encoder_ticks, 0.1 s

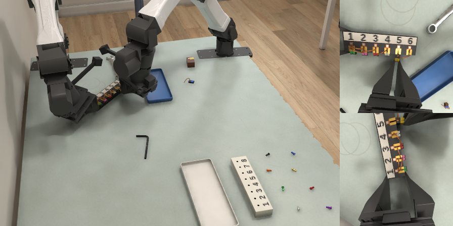R joints 9 37 88 71 73 44, 366 -173 16, -30 25 -92, 61 79 1, 40. L joints 45 41 76 64 73 90, 305 -72 24, -21 -20 -96, -71 70 1, 9. Camera 1439 -38 731, -81 8 -58, 11 99 -2
2149,2469,3044,2861,2880,2546,40,2556,2511,2914,2774,2877,3070,9

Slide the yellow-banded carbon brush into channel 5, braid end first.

2148,2469,3044,2861,2881,2547,36,2558,2514,2913,2771,2876,3072,4
